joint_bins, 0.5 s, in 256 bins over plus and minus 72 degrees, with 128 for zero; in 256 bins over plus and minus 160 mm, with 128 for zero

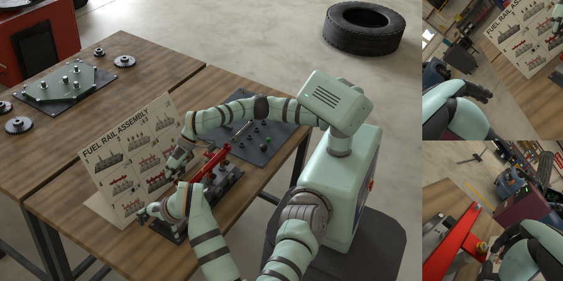R joints 85 18 -56 79 96 -75 19, 498 149 134, 3 5 -100, 26 96 5, 7, tips 15 25 90, 15 53 92, 5 37 63. L joints -19 89 60 122 125 -104 60, 361 424 273, 0 0 -100, -100 0 0, 81, tips 13 10 103, 18 -89 104, 3 -89 105. Torso joints 238. Base. Camera -68 970 1170, 35 -67 -66, -87 -49 3

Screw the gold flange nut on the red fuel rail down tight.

128 128 127 128 127 128 132 26 128 127 129 128 129 128 128 128 128 128 128 128 128 128 128 128 255 128 128 128 128 128 128 128 128 128 128 128 128 128
